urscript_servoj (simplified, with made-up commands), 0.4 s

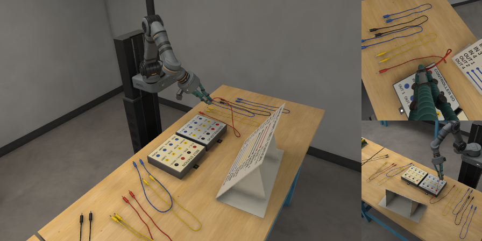R joints 51 -26 17 121 -109 -57 21, 542 -100 170, 38 51 -77, 84 16 52, 13. Torso joints 766. Base. Camera 1135 -1095 832, -52 65 -56, 80 59 -5
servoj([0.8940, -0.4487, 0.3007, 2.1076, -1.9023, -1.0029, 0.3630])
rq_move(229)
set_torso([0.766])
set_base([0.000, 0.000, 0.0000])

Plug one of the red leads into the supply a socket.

servoj([0.9789, -0.4928, 0.4480, 2.2024, -1.4345, -0.9475, -0.3872])
rq_move(255)
set_base([0.000, 0.000, -0.0003])
